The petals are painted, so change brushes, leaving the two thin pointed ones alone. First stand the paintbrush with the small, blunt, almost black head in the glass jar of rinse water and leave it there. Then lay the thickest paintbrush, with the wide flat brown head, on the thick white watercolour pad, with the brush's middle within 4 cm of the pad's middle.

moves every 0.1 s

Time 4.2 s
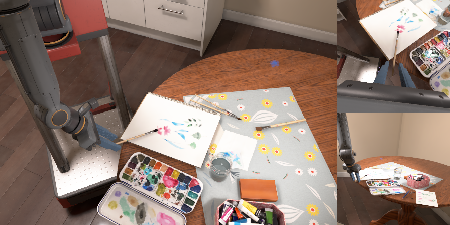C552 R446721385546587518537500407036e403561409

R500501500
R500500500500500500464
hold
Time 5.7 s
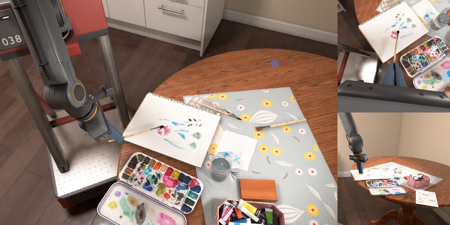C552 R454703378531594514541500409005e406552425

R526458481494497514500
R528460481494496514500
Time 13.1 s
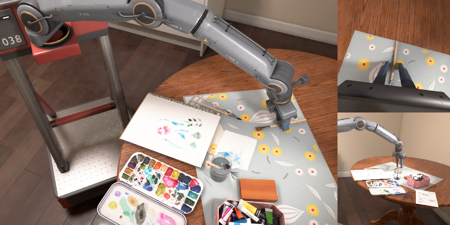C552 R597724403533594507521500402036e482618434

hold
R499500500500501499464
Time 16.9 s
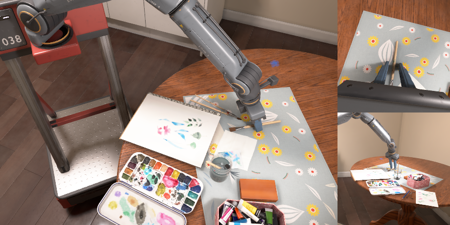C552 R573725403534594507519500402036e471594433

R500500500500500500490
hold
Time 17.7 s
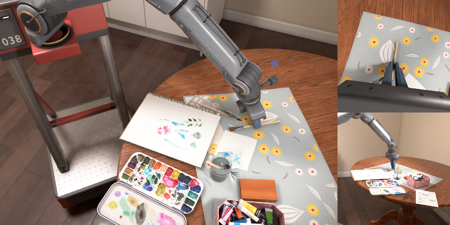C552 R573725403534594507519500402009e471595433

R500500500500500500495
R500500500500500500495
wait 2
R496492500
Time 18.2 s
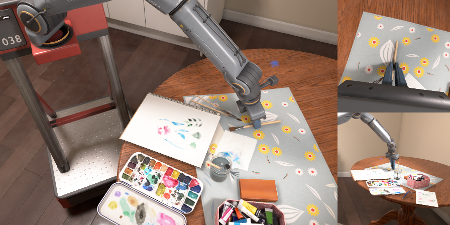C552 R573725403534594507519500402009e471595433

R490483500
R478474499
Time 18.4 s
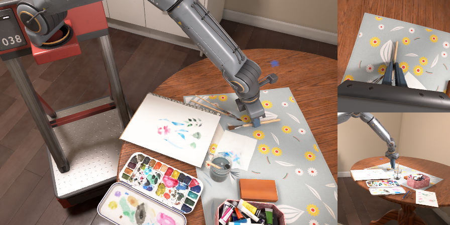C552 R571721403534594506519500402009e469591434

R465472498
R454474498
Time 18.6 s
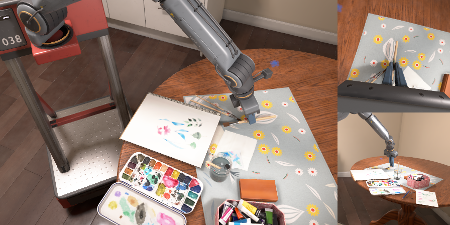C552 R564715403534594506519500402009e464583434

R449481498
R447486498500500501500
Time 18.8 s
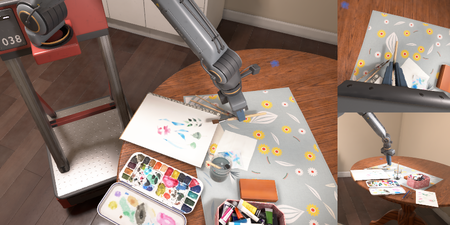C552 R556712403534594506519500402009e457575435

R446490498
R444494499
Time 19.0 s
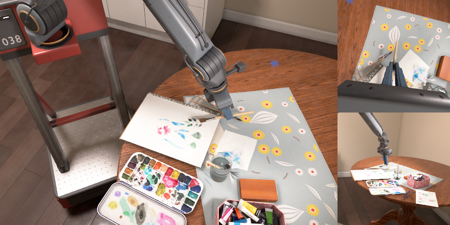C552 R542708403534594506519500402009e450569436

R444497498
R444500498
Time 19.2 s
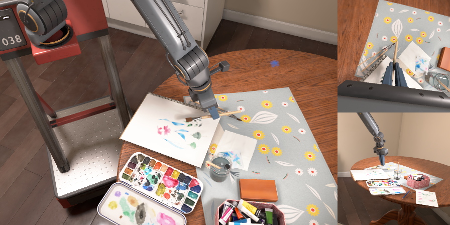C552 R530708402534594506519500402009e444564436

R445504498
R446509498
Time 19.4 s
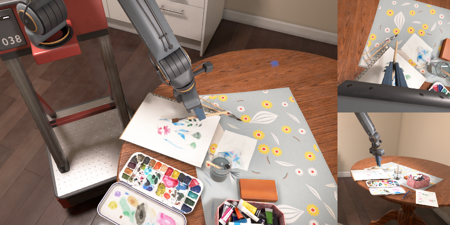C552 R521708402534594506519500402009e438560436

R448514497
R454520498
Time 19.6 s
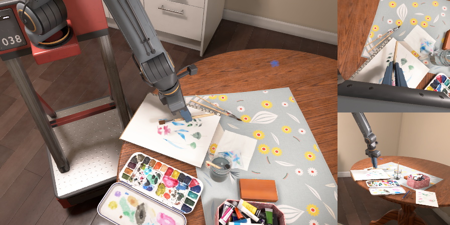C552 R507711402534594507519500402009e434558435

R464525499
R479523499
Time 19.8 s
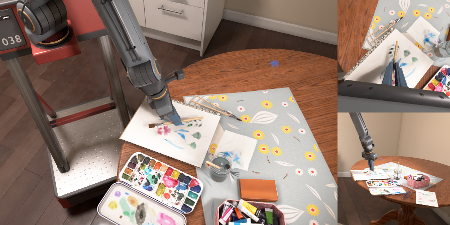C552 R499716402534594507519500402009e433559432

R490517499
R497510501
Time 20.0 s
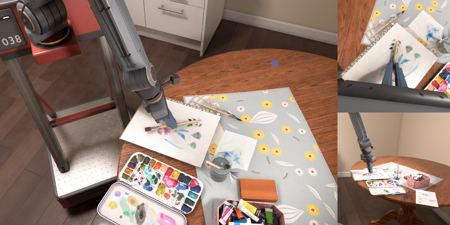C552 R496720402534594507519500402009e434560430

hold
hold
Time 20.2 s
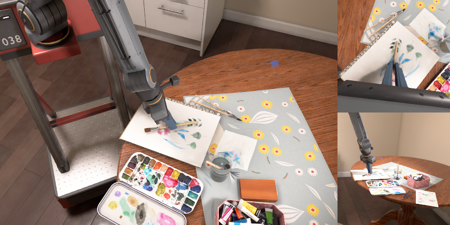C552 R496721402534594507519500402009e434561430

hold
hold
R500499499500500500527
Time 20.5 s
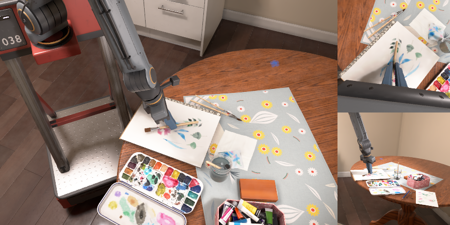C552 R496721402534594507519500402009e434561430

hold
R500500500
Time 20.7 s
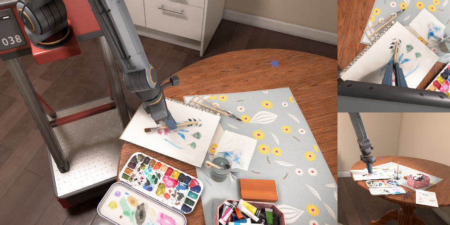C552 R496721402534594507519500402009e434561430

hold
hold
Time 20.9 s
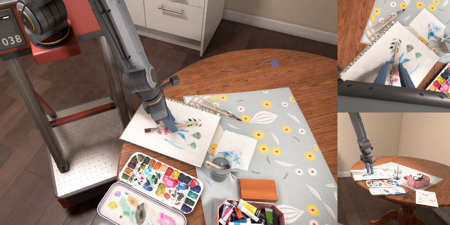C552 R496721402534594507519500402036e434561430

hold
R500499500
R500492500
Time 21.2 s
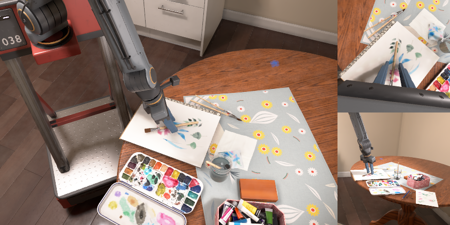C552 R496721402534594507519500402036e434561430

R500483500500500500531
R500470500
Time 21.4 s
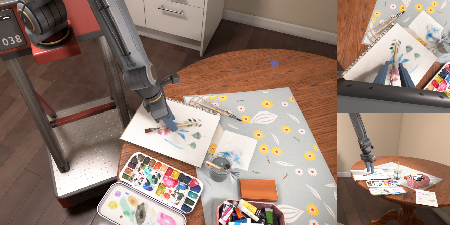C552 R496717402534594507519500402036e432559432

R500460500500500500540
R500454501500500500540
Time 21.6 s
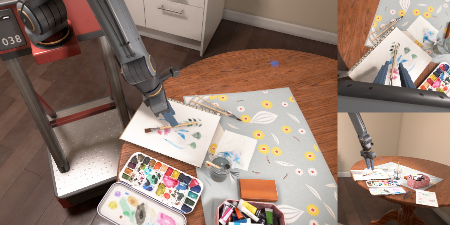C552 R496709402534594506519500402036e427555436

R500456501500500500540
R500466500500500500540
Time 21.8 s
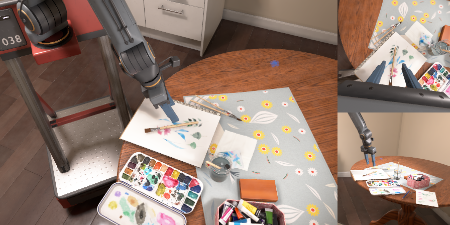C552 R496699402534594506519500402070e421551441

R500478500500500500540
R500489500500500501540
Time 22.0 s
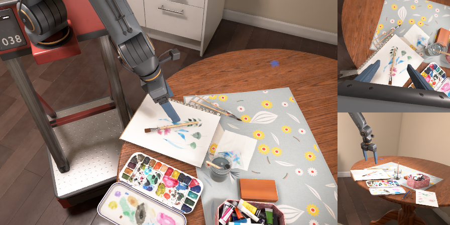C552 R496694402534594506519499402109e418549443

hold
R500500500501500500500
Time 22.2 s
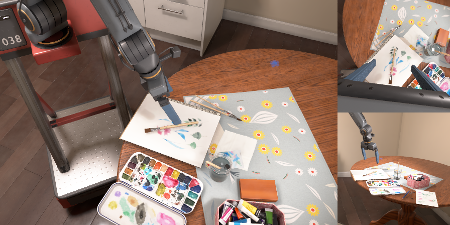C552 R496693402533594506519499402128e418548444

R500501500
hold
